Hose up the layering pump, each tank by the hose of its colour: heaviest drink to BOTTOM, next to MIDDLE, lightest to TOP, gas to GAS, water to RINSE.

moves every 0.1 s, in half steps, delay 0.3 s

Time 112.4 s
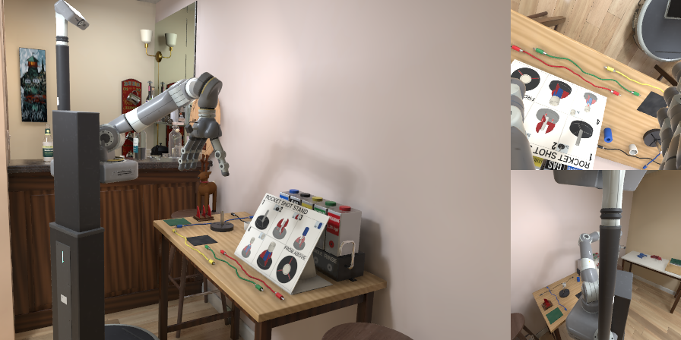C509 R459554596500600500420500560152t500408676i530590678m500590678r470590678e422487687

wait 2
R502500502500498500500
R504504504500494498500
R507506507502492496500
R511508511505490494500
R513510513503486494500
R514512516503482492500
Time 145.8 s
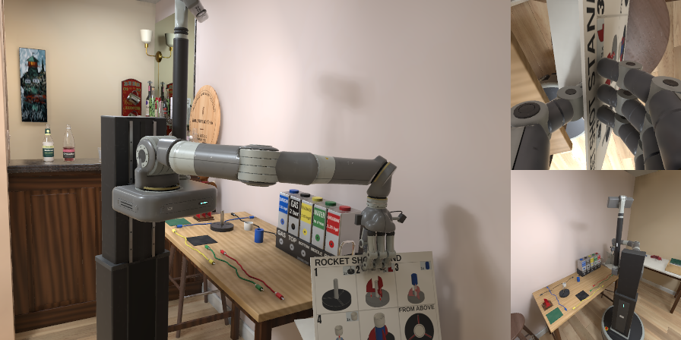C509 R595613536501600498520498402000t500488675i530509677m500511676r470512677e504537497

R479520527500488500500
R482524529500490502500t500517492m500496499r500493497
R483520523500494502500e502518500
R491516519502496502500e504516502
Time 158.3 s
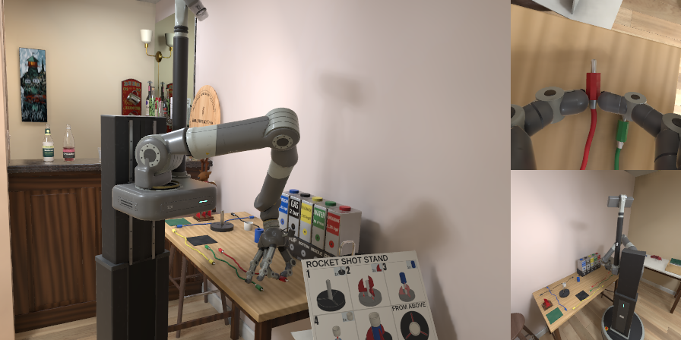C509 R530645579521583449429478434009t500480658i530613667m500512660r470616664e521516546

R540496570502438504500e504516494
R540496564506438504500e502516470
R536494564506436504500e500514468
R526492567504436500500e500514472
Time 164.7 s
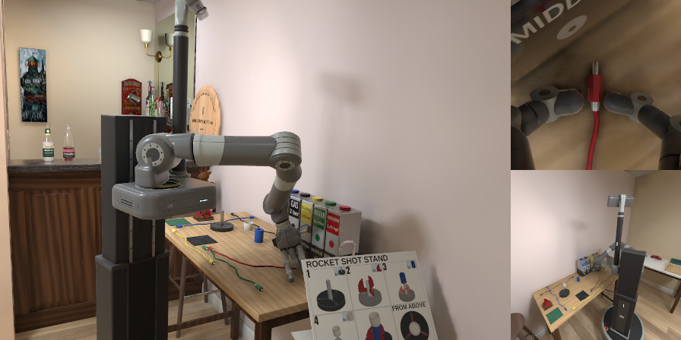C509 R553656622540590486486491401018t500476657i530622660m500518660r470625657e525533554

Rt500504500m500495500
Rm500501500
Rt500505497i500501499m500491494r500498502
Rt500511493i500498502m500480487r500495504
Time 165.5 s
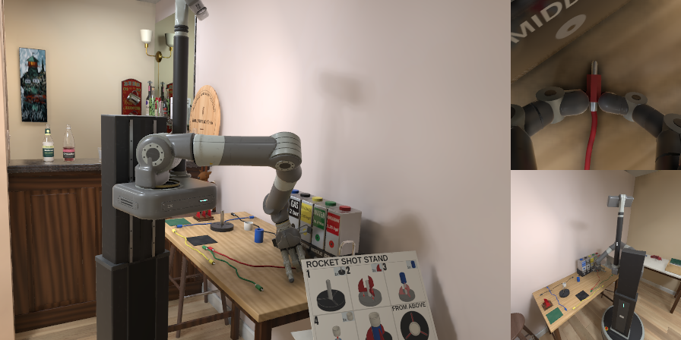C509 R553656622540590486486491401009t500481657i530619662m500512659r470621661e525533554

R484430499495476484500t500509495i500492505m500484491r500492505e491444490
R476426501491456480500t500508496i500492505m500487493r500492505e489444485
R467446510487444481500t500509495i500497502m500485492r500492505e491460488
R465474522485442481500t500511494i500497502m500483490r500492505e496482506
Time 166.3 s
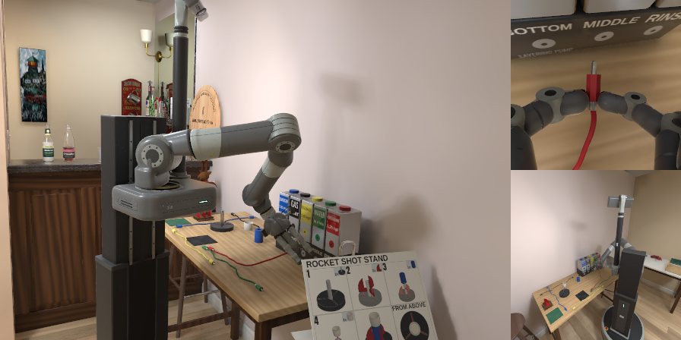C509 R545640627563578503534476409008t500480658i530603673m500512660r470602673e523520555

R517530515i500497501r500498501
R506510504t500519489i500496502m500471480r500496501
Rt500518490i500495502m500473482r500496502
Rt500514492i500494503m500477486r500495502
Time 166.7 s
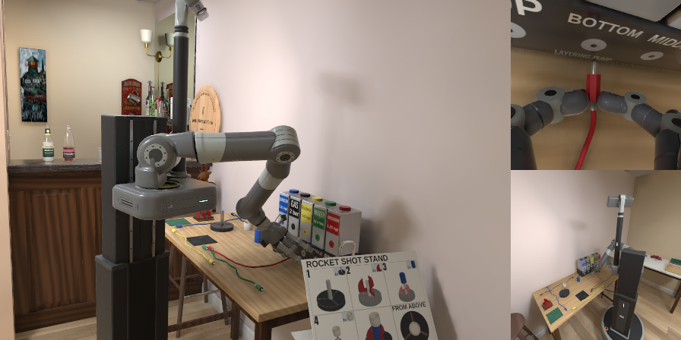C509 R548650636568573507544466417008t500481658i530603673m500512660r470598675e524529566

R502500500t500511494i500493503m500482490r500494503
R510498505500504500500t500509495i500494503m500485492r500496501
R519496513500508500500i500497501r500499500
R519496513500508502500m500485491r500502499
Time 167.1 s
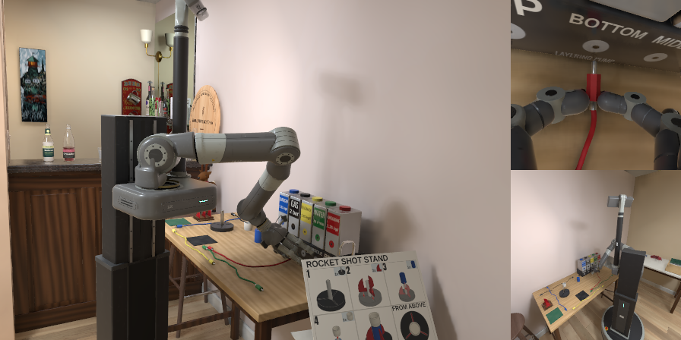C509 R548650636568573507544467417008t500481658i530596676m500512661r470593677e524530566

R512496507
R508492504498504504500i500501499r500503499
R504488504496508506500e498494506
R504486506496508506500t500511493i500502499m500482489
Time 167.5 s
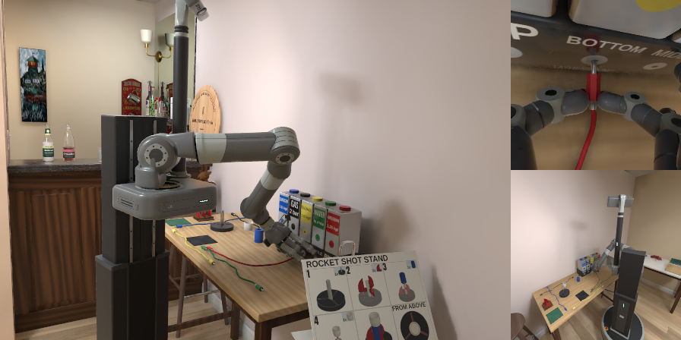C509 R551649639568573504541467415008t500481658i530593677m500512661r470592677e524529568

R506488506496508506500t500513492m500480487
Rt500515491m500477485
R506494502t500517490m500475483
Rt500518488m500472480
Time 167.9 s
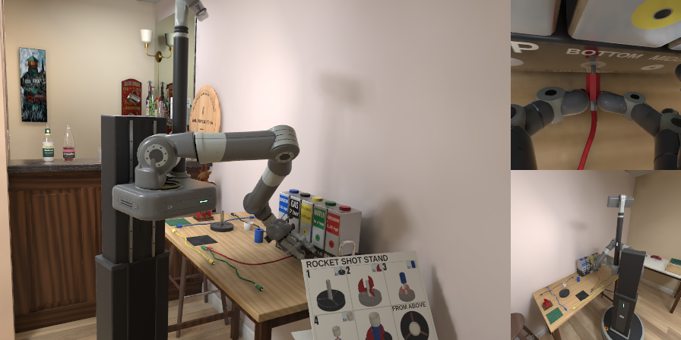C509 R551647639564577498538467414008t500481658i530594676m500512661r470594677e523528569

Rt500519488m500471479
R506496500502500498500
R508498500505498490500
R510498499507494482500
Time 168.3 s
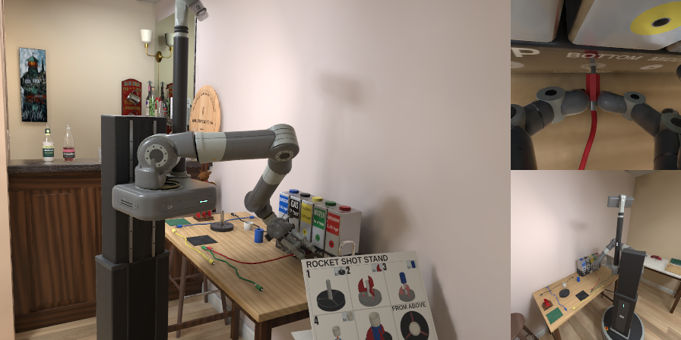C509 R551647640563577498538467414008t500481658i530594676m500512661r470594677e523527570

R508498500511490477500
R508498500513490473500
R504500496514490471500
R502498498514488471500
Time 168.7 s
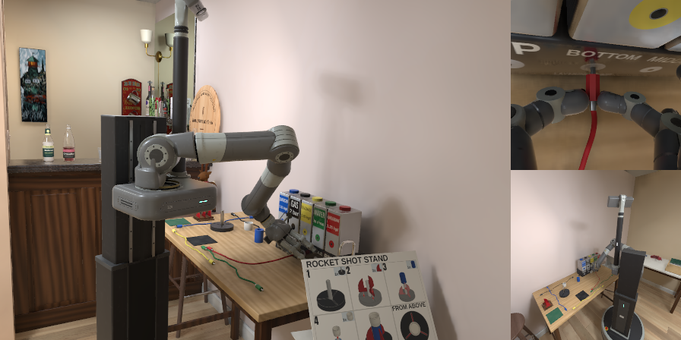C509 R552647640570572503538467414008t500481659i530594676m500512661r470594677e524529570

R502498498514488471500
R502498498515490473500
R502500500513490475500
R502498500513490477500
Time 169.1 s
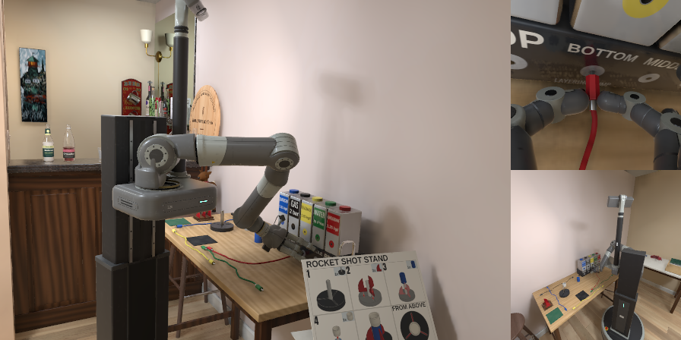C509 R552647640581556516539468414008t500481659i530594676m500512661r470594677e524535569

R502498500509494485500
hold
hold
R506494504500500498500
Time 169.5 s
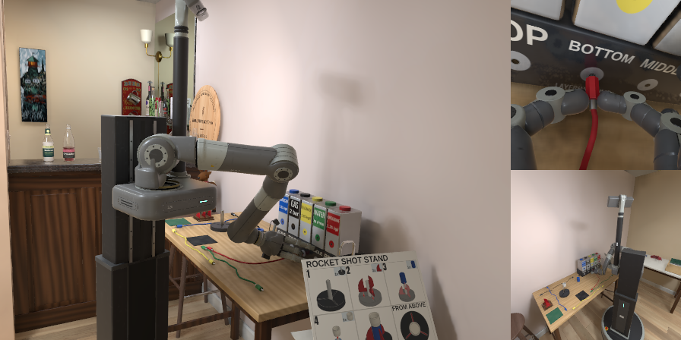C509 R552647639588539527540470413008t500481659i530594676m500512661r470594677e524545567

R508492504
R512492507
R517496509
R519496509
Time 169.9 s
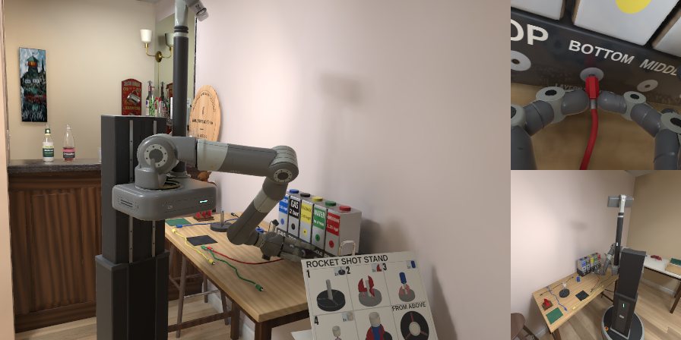C509 R552647640588538527540470414008t500481659i530594676m500512661r470594677e524545567

R519496509
hold
hold
hold
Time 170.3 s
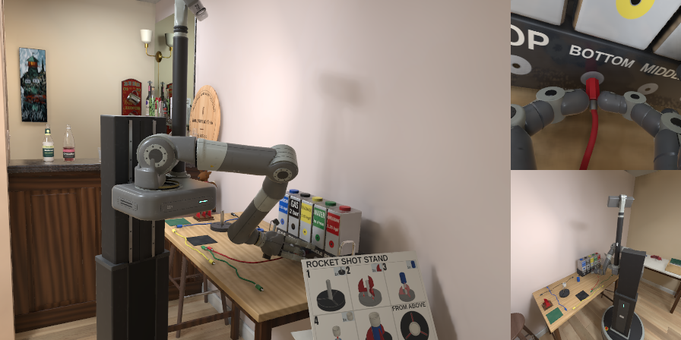C509 R553647640588539527540470414008t500481658i530594676m500512660r470594677e524544567

R520498507
R522498507
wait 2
R506498500t500515491m500476484
R500498496t500506497m500490495
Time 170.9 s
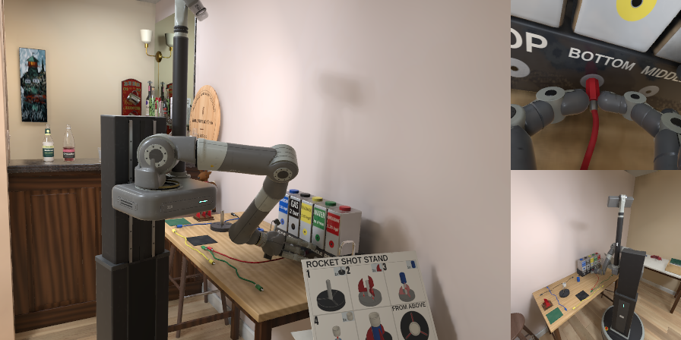C509 R554647641588538528540470414008t500481658i530595676m500512661r470594677e524544567

R498498494t500499500m500501500
R496494494t500498500m500502500
R489476487500502502500t500497499m500504500
R481452477498502506500t500496499m500505500
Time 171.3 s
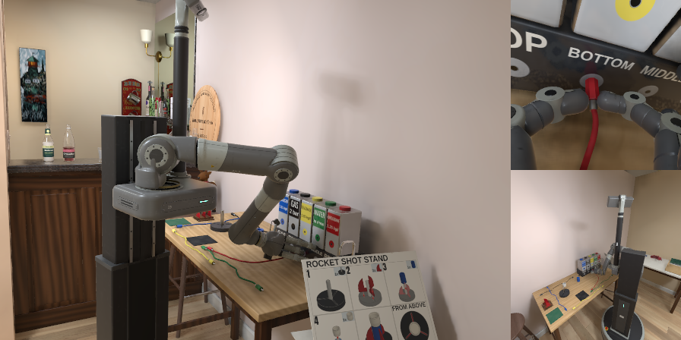C509 R554647640588538528540470414008t500480659i530595676m500511661r470594677e524544567

R474422457499508516500t500490499i500514493m500513500r500514493
R471404444500516530500t500487501i500517491m500516500r500520489
R474410433502522542500t500491501i500517490r500520488
R480424431505528548500t500496500i500516489r500516489
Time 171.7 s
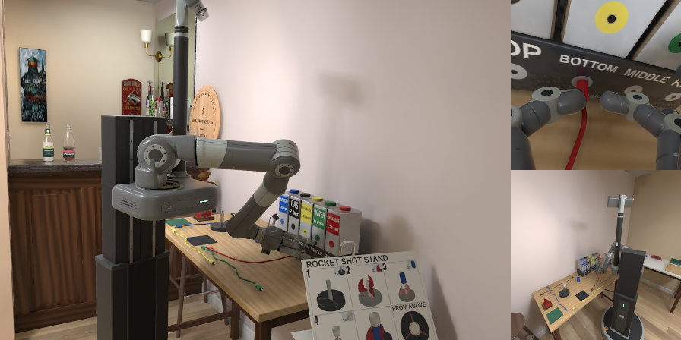C509 R550636635587543525539472413018t500475658i530597675m500517661r470596676e525534560

R480440431509534550500i500514489r500513490
R476456433513540547500i500511491m500501499
R468474434512548539500r500506495e461436450
R460490436512554533500e472458472
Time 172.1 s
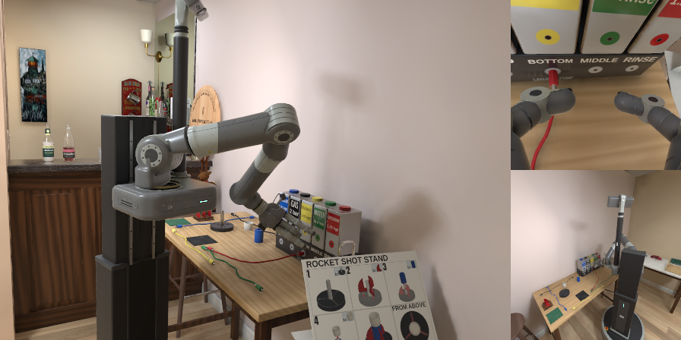C509 R545620619571569511527487405040t500467658i530618662m500530661r470619662e518505542

R454506438509560526500i500502499e484470495
R450518439505564520500e495482514
R443530441503564516500e502492530
R441538445499564512500e510500537
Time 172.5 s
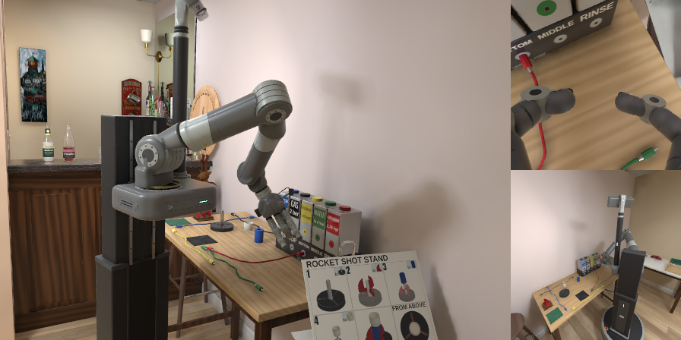C509 R537617604553584494490499401040t500467658i530624657m500530660r470624657e511494535

R439544447497564510500e516512537
R439550447497564510500
R439556447499564510500
R441560451499560510500e520538507
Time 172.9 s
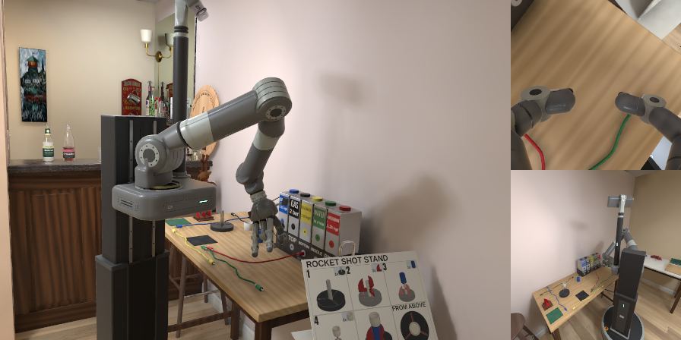C509 R524625591537589473444498417040t500467658i530625657m500530660r470624657e513495541

R454560463498546508500
R470554474500530506500
R485532487500516504500
hold
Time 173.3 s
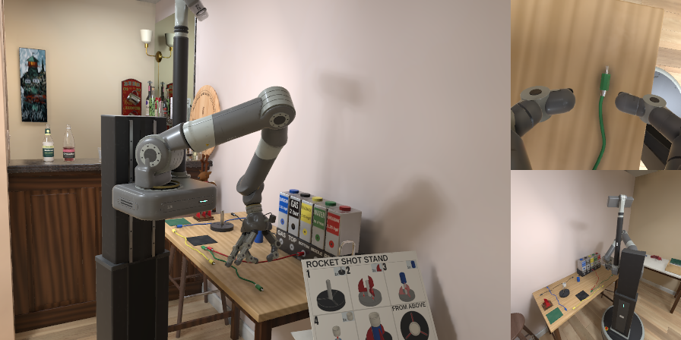C509 R512638581517590460415493448040t500467658i530625657m500530660r470624657e517502544

R498500500
hold
R498504500t500505500m500496500
R498526498t500506500m500495500e510528499
R500552496500498500500e516550505
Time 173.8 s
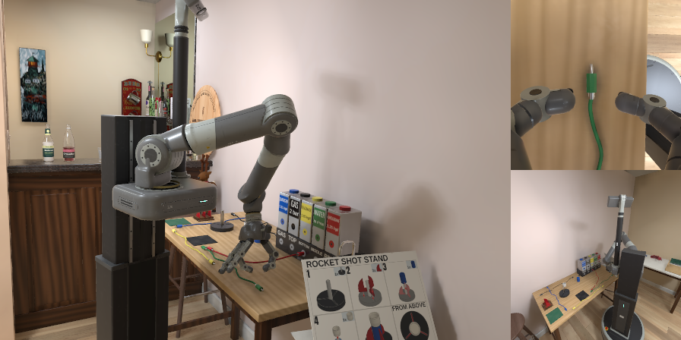C509 R510642579512591459412491454040t500467658i530625657m500530660r470624657e518505544

R500558498t500504500m500495501e517554509
R500550500500498500500t500503500m500495501e514548507
R500534500m500495500
R500520498t500503500m500494500
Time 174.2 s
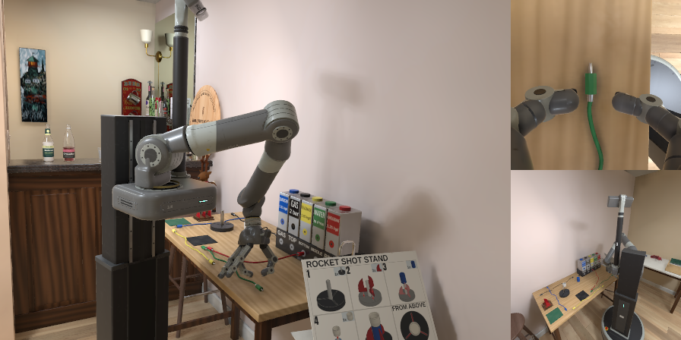C509 R510650578512590459412491453031t500472658i530625657m500526660r470624657e521514545

R500508500t500504499m500494499
R498504500t500503500m500495500
Rt500503500m500495500
Rt500503501m500495500
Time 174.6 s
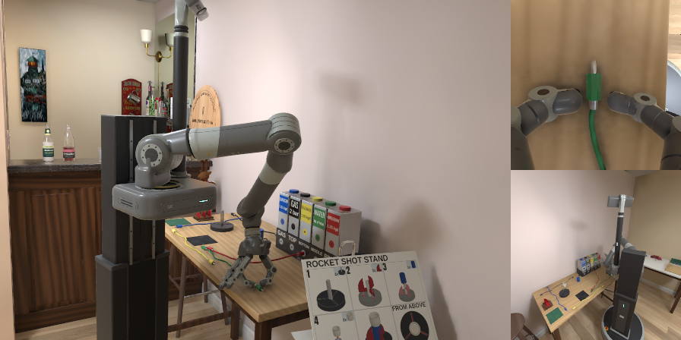C509 R510656578513590459412491453022t500475658i530625657m500520660r470624657e522519546

Rt500503501m500495500
Rt500504501m500495500
Rt500504501m500499500
Rt500505497i500498502m500490494r500497502
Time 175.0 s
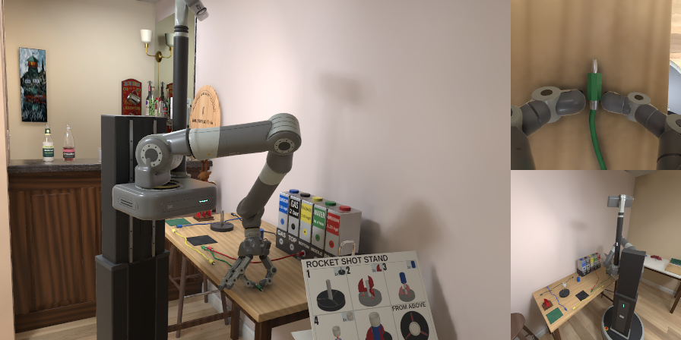C509 R510656579513591460412491453014t500477657i530625657m500515660r470624657e522519546

Rt500511493i500495505m500480486r500493506
Rt500516489i500491508m500472479r500493506
Rt500516490i500491507m500473481r500492506
Rt500518490i500492506m500472481r500492506
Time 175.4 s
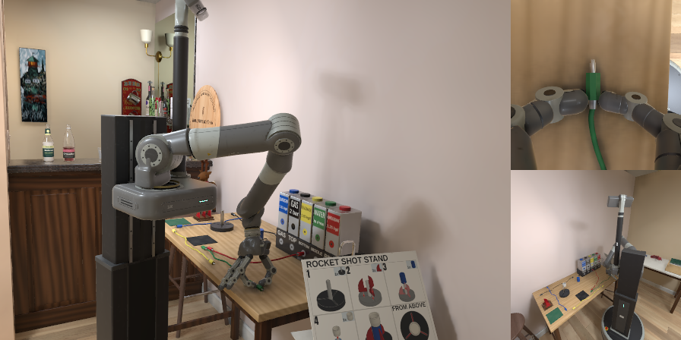C509 R510656579513591460412492453010t500480658i530625657m500513661r470624658e522519546

Ri500492506r500492506
R498500500i500492505r500492505
R500480500496498500500i500492505m500472480r500492505
R504456502492492496500i500494504r500492505
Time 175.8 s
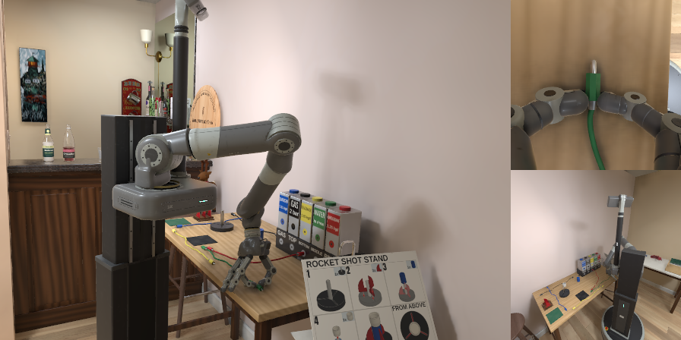C509 R510656578513591460412491453008t500480657i530614666m500512660r470613666e522519546

R518438507486476495500t500516491i500492504m500475483r500492505e490450533
R537432508482458495500t500513493i500493504m500479487r500492505e488450529
R550446507484446495500i500495502r500495503e489460519
R555464509488440495500t500514491i500496502m500477484r500498501e492476502
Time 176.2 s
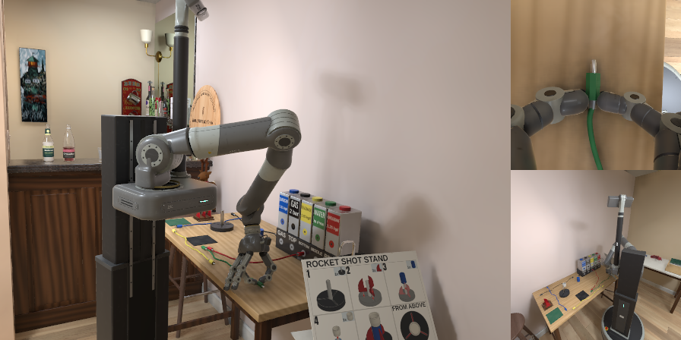C509 R511650579517589457415491449008t500480658i530606671m500511660r470604672e521512550

R559476509488440495500t500516490m500474482r500500499e495488490
R561482513488440495500t500518489i500496502m500472479
R565484518488440495500r500499500
R567486524488440495500r500496501e497496474
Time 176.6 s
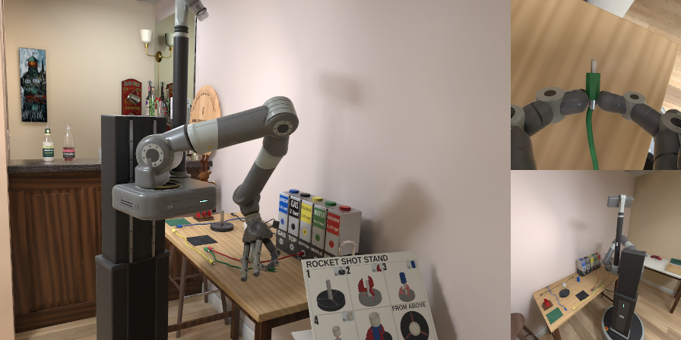C509 R520640581535584458438487423008t500480658i530599674m500511660r470598675e519506551

R572494526490442495500e498506466
R574502528490442495500e500512464
R574512530490442495500
R574522532492442494500
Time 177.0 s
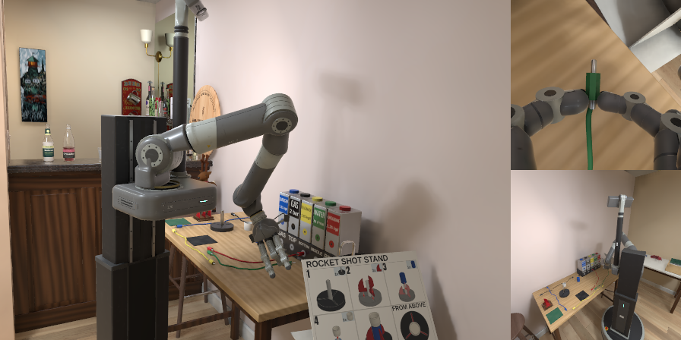C509 R535636585555578471478480405008t500480658i530596676m500511660r470597675e518504548

R576534534492446494500
R578544536494450494500
R566548534496462496500e511544487
R549544525500478498500
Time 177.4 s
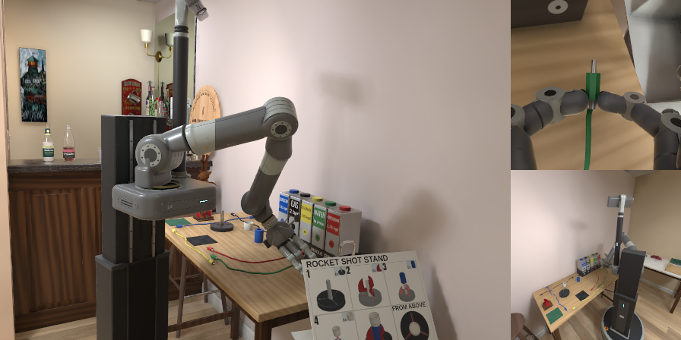C509 R554640594567574493524470408008t500480658i530595676m500511660r470594676e519509541

R527530515
R508512506
Ri500499500m500473480
Rt500514491i500497501m500477485r500498501
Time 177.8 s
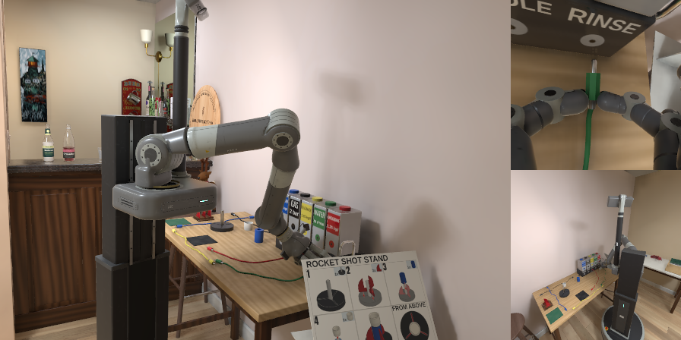C509 R567649601569572507544466417008t500480658i530595676m500511660r470594676e521518541

Rt500511494i500495502m500482489r500494503
R510500503498502504500t500508495m500486492r500496502
R523500509496504506500i500499500r500499501
R523498511498504504500t500510494i500502499m500484490r500503499
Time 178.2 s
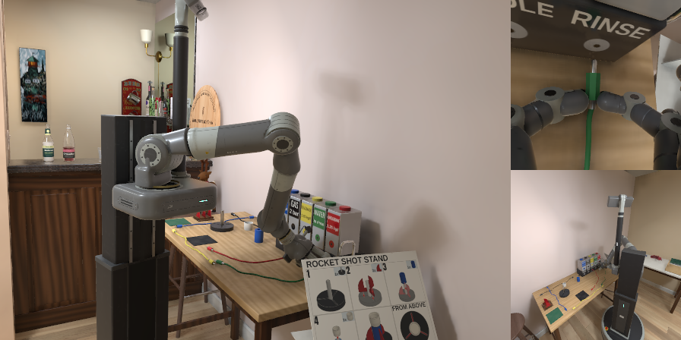C509 R568650601569572507544467416008t500480658i530594677m500511660r470594676e521518540

R516496507498504502500t500509495m500486492
R508492504498504504500
R502490504498506506500r500502499
R504486504496506504500t500510494i500501499m500484490
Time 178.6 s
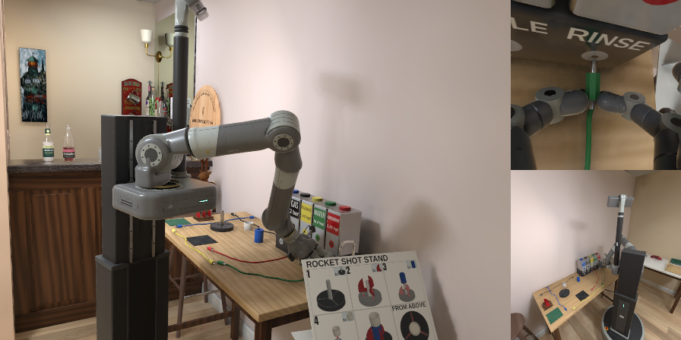C509 R571650603567574505543467416008t500480658i530591678m500511660r470591678e522517544

R506486506496506504500t500512493m500481488
R506490504502502496500t500514492i500501499m500478486
R508496502507496486500t500516490m500476483
R508500500511492479500t500518489m500473481
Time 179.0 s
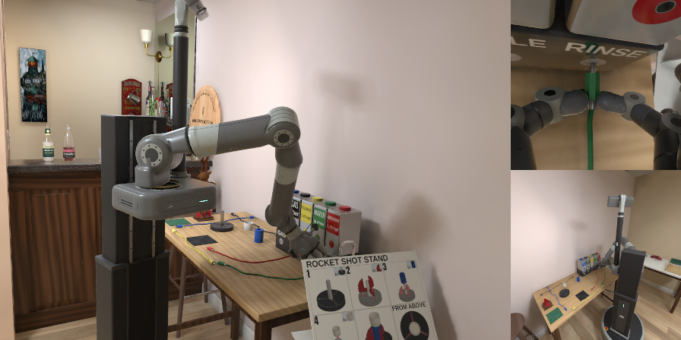C509 R572648603564577500541467415008t500480658i530593677m500511660r470594677e521513548

R506498500513490473500m500472480
R506498500514490471500
R502498498516490471500t500519488
R502498500516490471500
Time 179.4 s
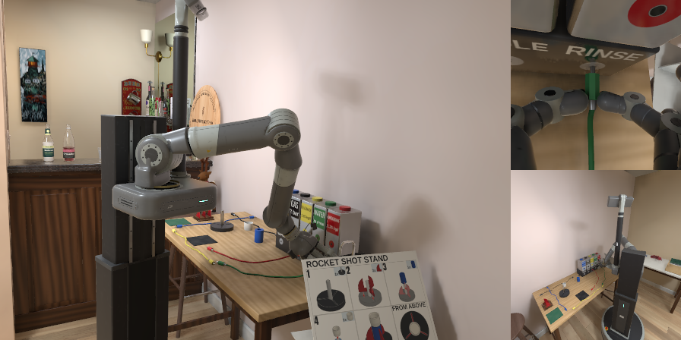C509 R572648604569572505540467415008t500480658i530594676m500511660r470594676e522516544

R502498500515490473500
R504498500515490473500
R504498500515490475500
R504498500509494483500
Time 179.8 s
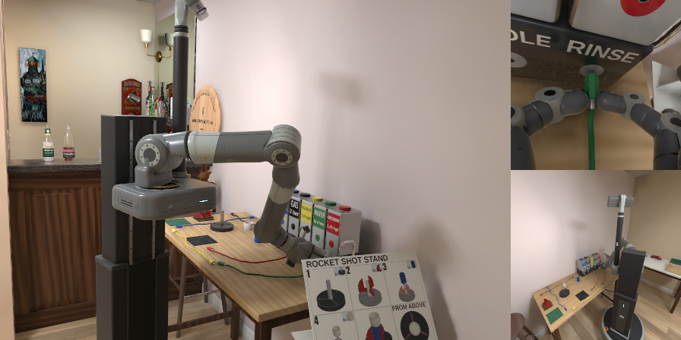C509 R573648604583553519540468414008t500480658i530594676m500511661r470594676e522532533

R502496502504498492500
hold
hold
R506498504
